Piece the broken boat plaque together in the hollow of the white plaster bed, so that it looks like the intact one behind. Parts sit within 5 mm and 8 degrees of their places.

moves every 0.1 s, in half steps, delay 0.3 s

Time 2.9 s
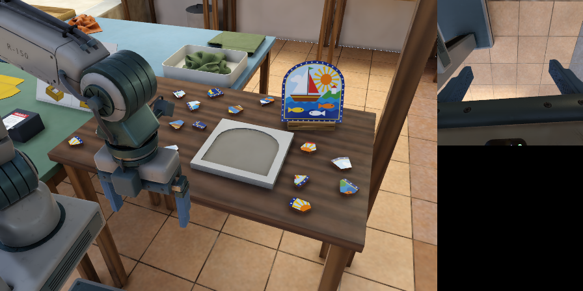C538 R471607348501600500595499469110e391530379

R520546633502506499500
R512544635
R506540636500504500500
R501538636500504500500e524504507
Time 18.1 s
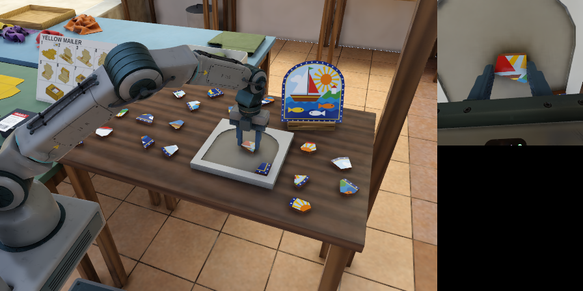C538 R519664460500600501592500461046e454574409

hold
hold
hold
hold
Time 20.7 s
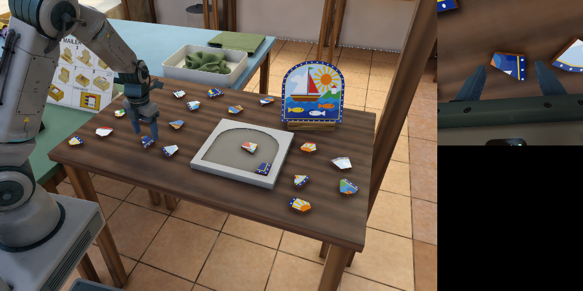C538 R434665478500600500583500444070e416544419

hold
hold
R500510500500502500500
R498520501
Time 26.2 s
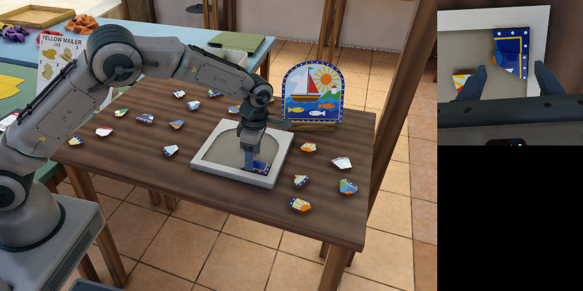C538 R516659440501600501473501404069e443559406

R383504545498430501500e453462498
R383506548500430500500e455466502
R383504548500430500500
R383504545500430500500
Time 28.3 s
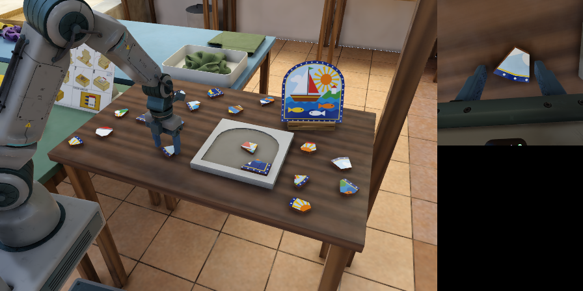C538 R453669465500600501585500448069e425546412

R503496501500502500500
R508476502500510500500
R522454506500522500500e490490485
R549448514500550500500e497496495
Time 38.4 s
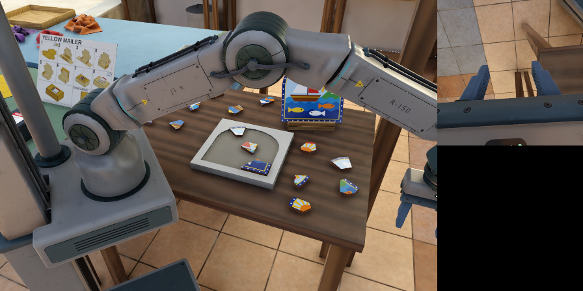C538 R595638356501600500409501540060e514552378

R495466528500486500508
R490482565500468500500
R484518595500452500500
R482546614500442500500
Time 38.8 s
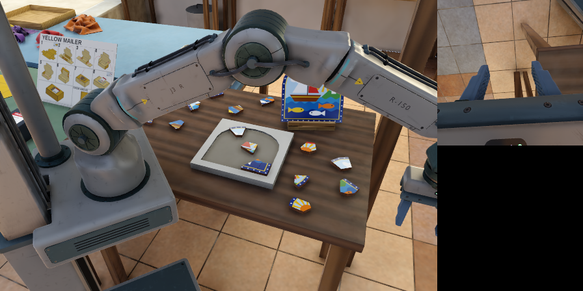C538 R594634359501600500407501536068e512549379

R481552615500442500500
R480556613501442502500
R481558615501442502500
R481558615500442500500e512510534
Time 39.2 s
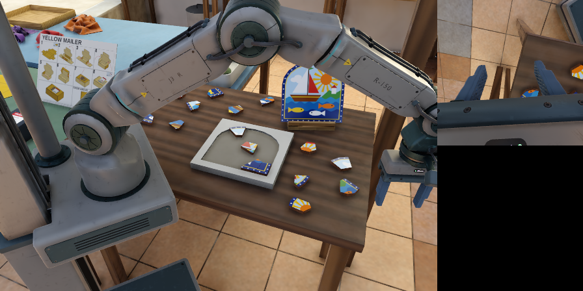C538 R591641379501600500400501501068e511545387

R481558611500444500500e514516534
R483560594500452500500e516522530
R488560575500462500500
R493552545500476500500
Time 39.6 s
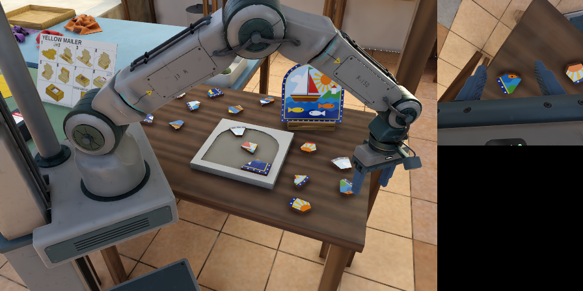C538 R587653402501600500408501461068e513546395

R496540522500488500500
R498524505
hold
hold
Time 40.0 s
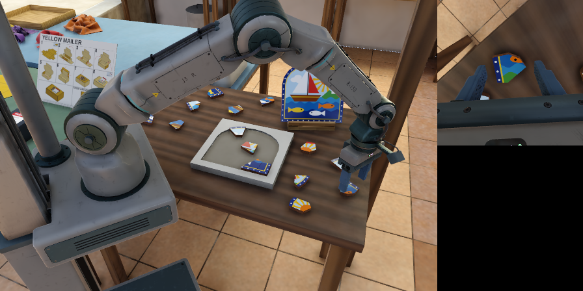C538 R585663413501600500417500444068e517552399

hold
R500500500
R499500503
R493502508
R490504515500498500500
R492512511
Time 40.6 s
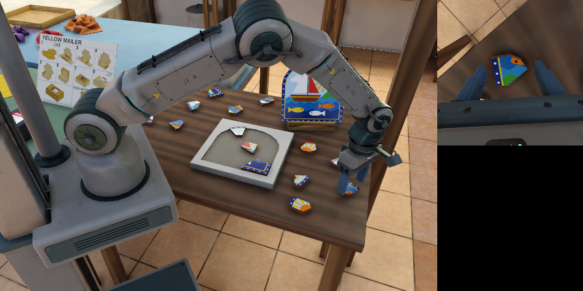C538 R585665413501600500417501444068e517552399

R497520504
R499522498
R500514500502500499473
hold
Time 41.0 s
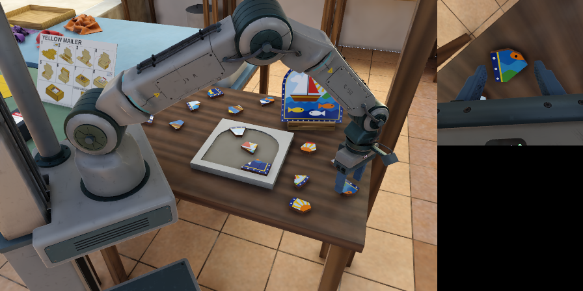C538 R584666416501600500418501443068e517553401

R500500500500500500500
hold
R500496500
R493478504500504500500
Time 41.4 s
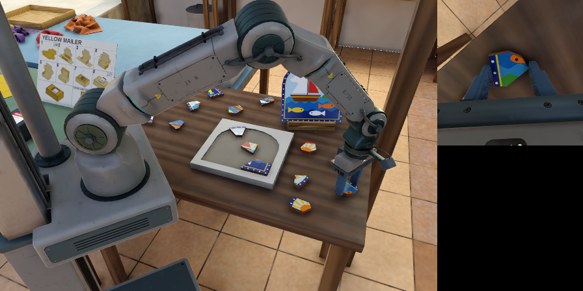C538 R584669416501600501418501443052e518554400

R482456510500510500500
R453446530500526500500
R422452549500544500500
R400466563500554500500
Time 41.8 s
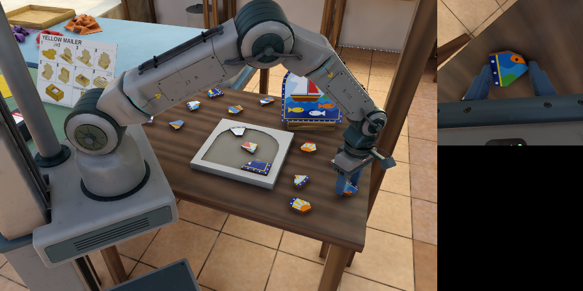C538 R583666416501600500417501444052e516550401

R394478564501558502500
R392486565501560502500e443446554
R392488565501560502500e441450555
R390488566498560501500e438454558
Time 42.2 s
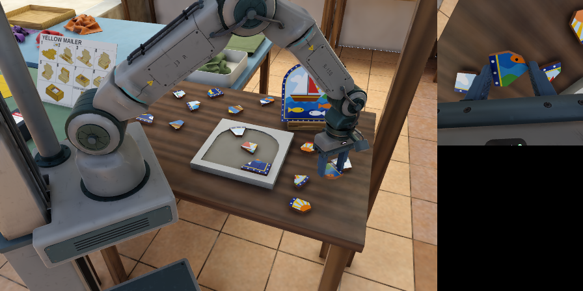C538 R570658424501600500406501467052e508539408

R394490564498560501500
R405500556500554500500
R423510546501544502500
R450522529501528502500
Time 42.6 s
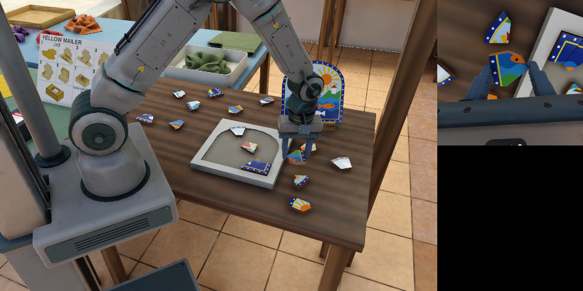C538 R545655439501600500401501514052e493526423

R475528516500514500500
R491522505
hold
R500500500
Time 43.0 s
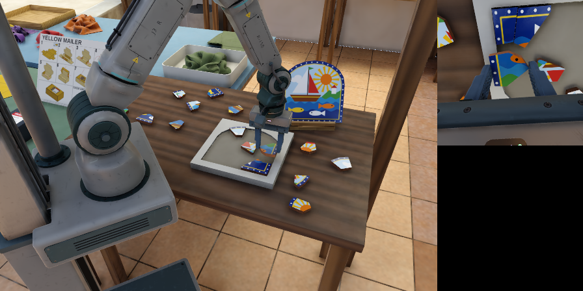C538 R531658448501600501408500540052e488526430

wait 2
R500504500
R501510497500498500500
R501514497
R499514498
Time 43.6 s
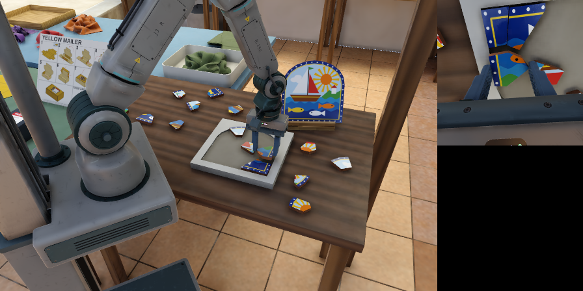C538 R531660448501600501409501541052e489526431

R500512500
R499508498
R501504497
R501502493
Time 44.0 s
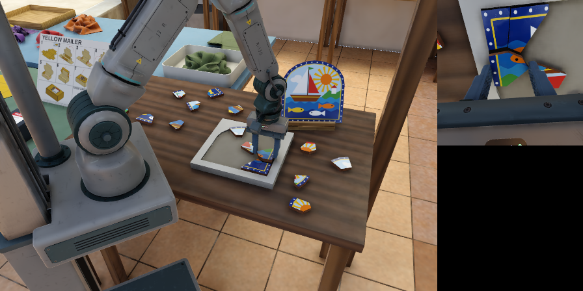C538 R531663448501600501408501540052e490528431

hold
R501500497500500500510
R500500500500500500508
hold
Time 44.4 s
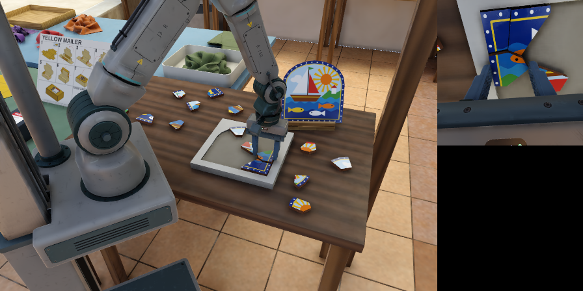C538 R531664447501600501408501540052e491528431

hold
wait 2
R502482499500498500500
R509466500500492500505
R530460497500468500500
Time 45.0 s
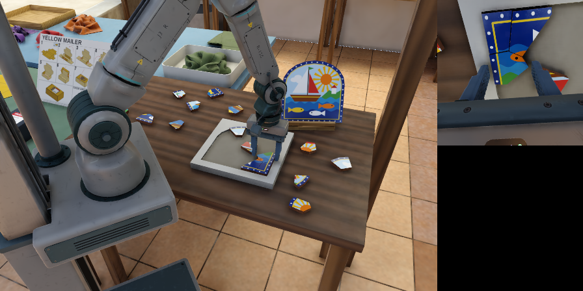C538 R531664447501600501408501540060e491528431

R554468495498440501500
R576482493500420500500
R583494494500412500500
R585502493500410500500e557538453
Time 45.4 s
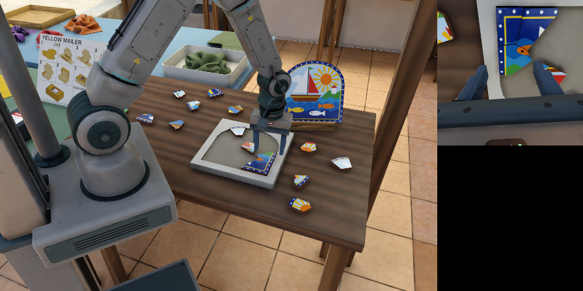C538 R534658447501600501403501526065e490526428

R586506494500408500500
R587506493500408500500
R586506494500408500500
R586506494500408500500
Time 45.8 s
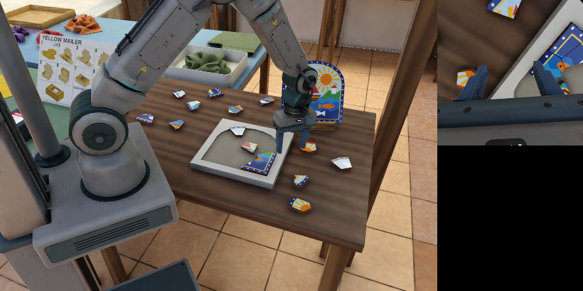C538 R551656445501600500406501466065e498531421

R585506493502406499500
R585508493502408499500
R582510492500410500500
R572518495500420500500
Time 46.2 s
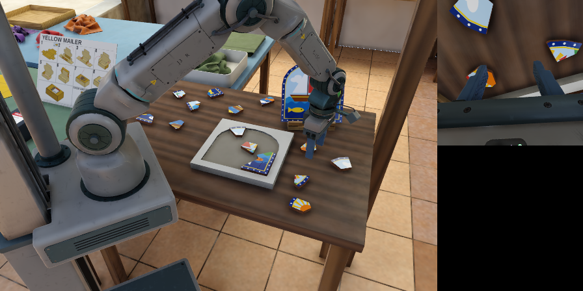C538 R571658444500600500453500412065e511544411

R562524496500434500500e533568482
R539530497500456500500
R521532497499476498500
R506522499501490497500
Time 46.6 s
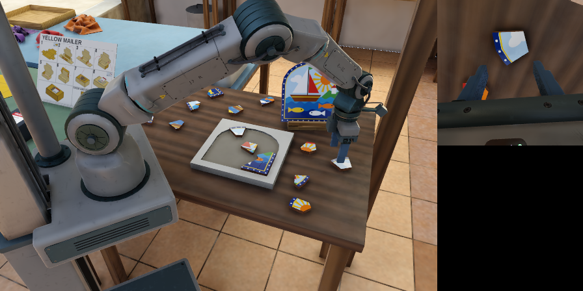C538 R584660443500600501502501400065e518554407

hold
hold
R500500500
hold
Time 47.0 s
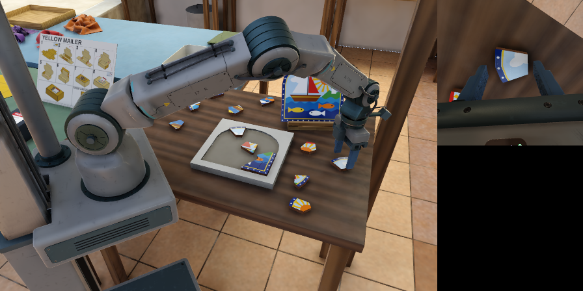C538 R589665442501600501519501402065e522563406

R500506500
R499514498
R501518497
R501516497
R500508500500500500473
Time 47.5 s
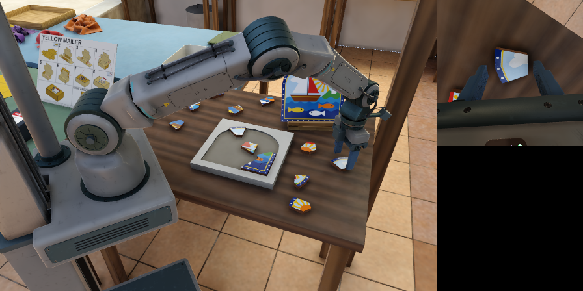C538 R589667442501600501519501402065e522563406

hold
R500500500
hold
R494488501
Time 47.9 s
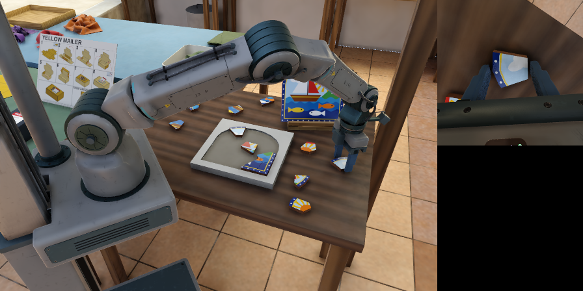C538 R589669442501600501519501402049e522565406

R485466506500498500500
R461450517500492500500
R426450531500486500500
R396462543500480500500
R382474551500478500500
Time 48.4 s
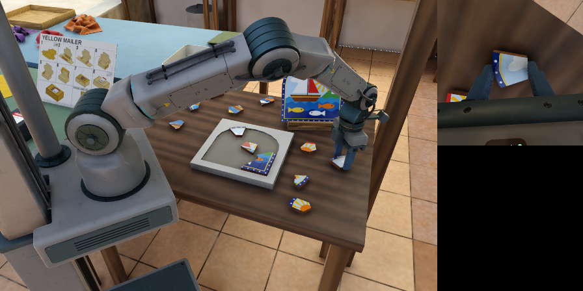C538 R587666442501600501519501402049e521562406

R377484551499478503500e458438516
R376490552499478503500e460446519
R377492551499478503500
R376492552500478500500
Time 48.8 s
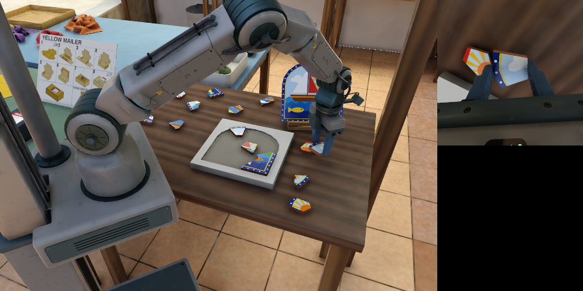C538 R566658451501600501533500405049e511543408

R376492552500478500500
R376492552500478500500
R377492551501478502500
R379494550501478502500
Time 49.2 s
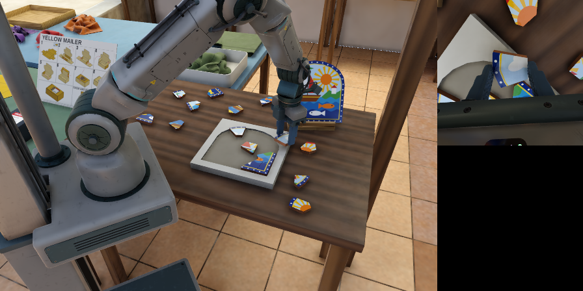C538 R541657462501600500547500412049e502533415

R388502545499478503500e467482540
R401510540498480501500e475492541
R426520531500486500500
R456526519500492500500
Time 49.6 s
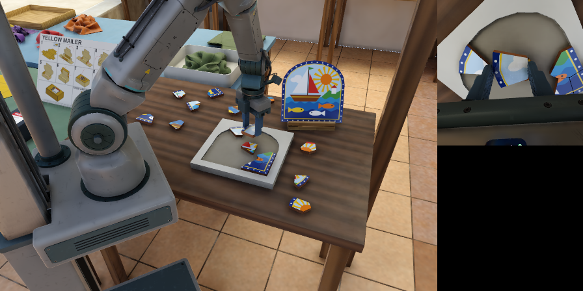C538 R519655471501600501558500419049e495528421

R480524509
R494514501
hold
hold
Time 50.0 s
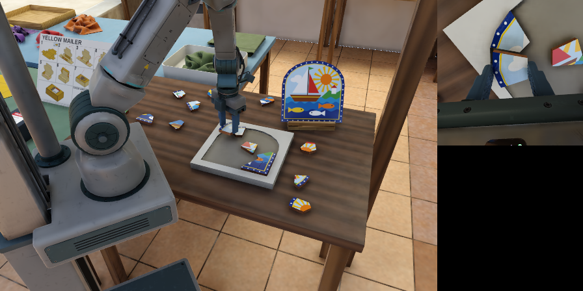C538 R503660477501600500567500426049e491528430

hold
R500502500502500499500
R497506499504500498500
R497512499
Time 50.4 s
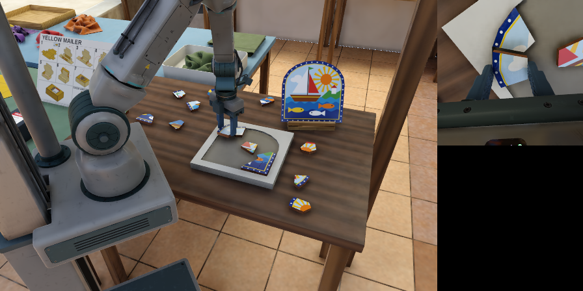C538 R502661477500600500567500426049e491529431

R500516500
R500518500
R499514503
R499508503
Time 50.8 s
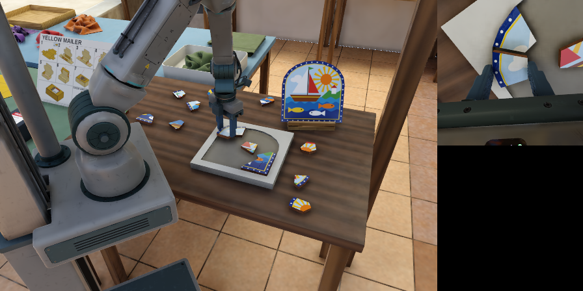C538 R502662477501600502567500426049e491529432

R501504506
hold
R501500502500500500510
R500498500500500500508
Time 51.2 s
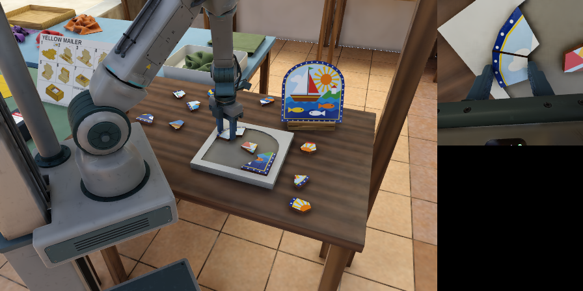C538 R502665478501600502567500426049e492531434

hold
hold
hold
hold
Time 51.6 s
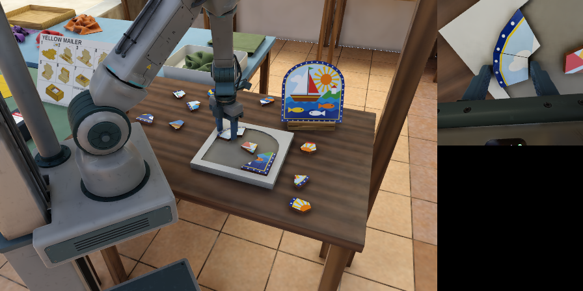C538 R502665478501600501567500426057e492531434

R502484499
R508468493500500500496
R531460469500498500500
R556466444500496500500
R578480421501494502500
R588494411500492500500
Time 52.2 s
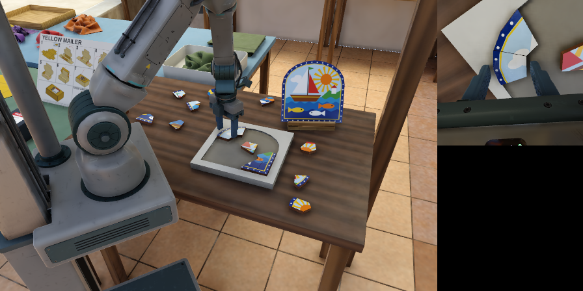C538 R503661477501600501567500426053e491528429

R591502407500492500500e537514418
R592504409498492501500e536518419
R594506408498492501500e532522421
R592506409500492500500e528524426
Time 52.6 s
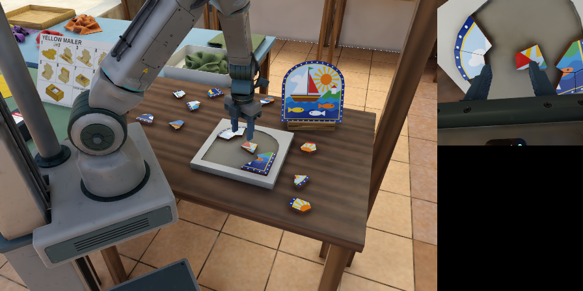C538 R519657461501600501570500429053e497528413

R589506408499494498500e524526428
R588508411499494498500
R578516421498494501500
R563524436500494500500
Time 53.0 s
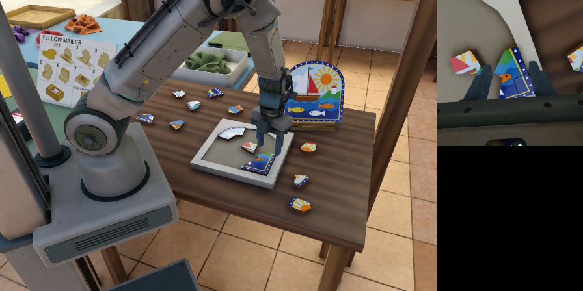C538 R538658443500600501574500433053e503533397

R540532460
R521532480499498498500
R508520493
R504508498
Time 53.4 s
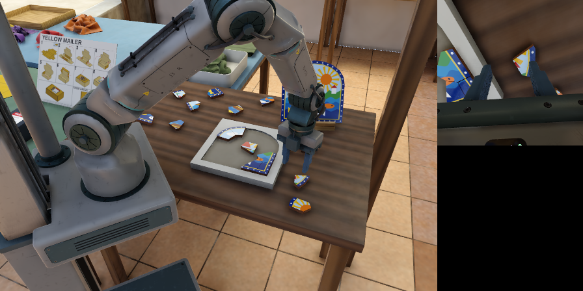C538 R552662428500600501577500436053e508540388

hold
R498500501
hold
hold
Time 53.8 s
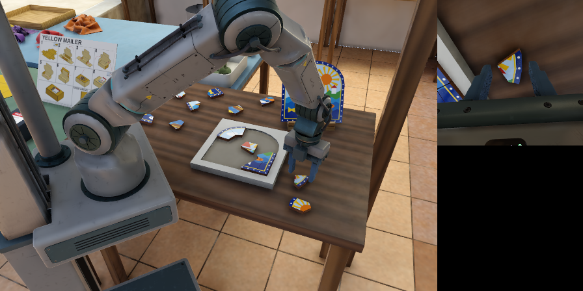C538 R554666426501600500577500436053e510542388

R498510501
R497518499500502500500
R497520499
R499512498500500500473
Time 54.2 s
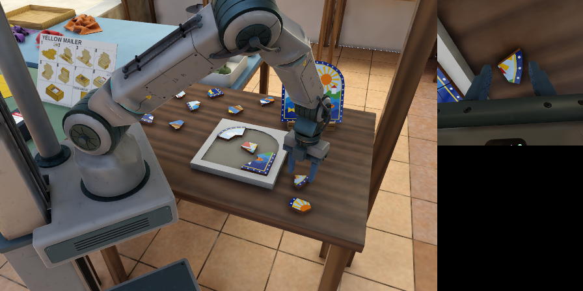C538 R554666426501600500577500436053e509542388

R500504500500500500500
hold
hold
R500496500
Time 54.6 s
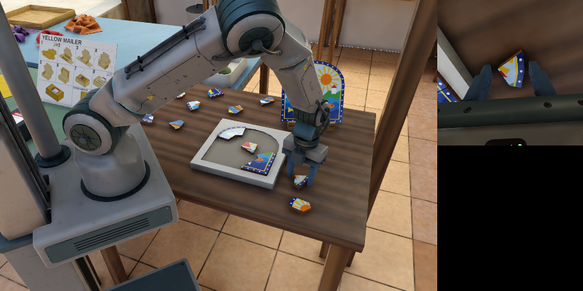C538 R554669426501600500577500436038e511543389

R498474505500498500500
R492452515500492500500
R476440547500480500500
R459448584500466500500e481472528
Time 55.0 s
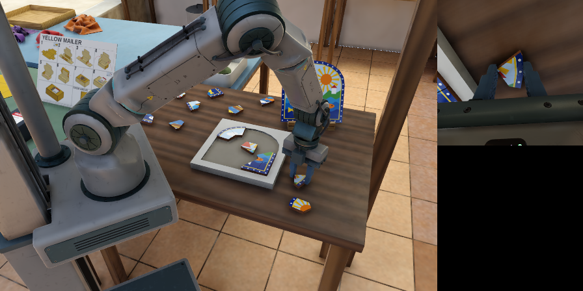C538 R554668426501600500577500436036e510542389

R448462610500456500500e490482544
R447476615500452500500e498494551
R450492605500456500500
R456506587500464500500
